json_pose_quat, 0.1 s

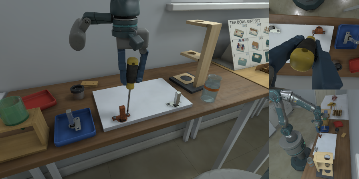R 448 28 160, 0 0 -100, 39 92 0, 26. Base. Camera 88 210 378, 73 -43 -53, -50 -86 1
{"arm": {"position": [0.448, 0.028, 0.160], "rotation": [0.001, -0.199, -0.980, -0.002], "gripper": 0.026}, "base": [0.000, 0.000, 0.000]}

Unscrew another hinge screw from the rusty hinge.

{"arm": {"position": [0.447, 0.027, 0.160], "rotation": [-0.002, -0.442, -0.897, 0.001], "gripper": 0.019}}
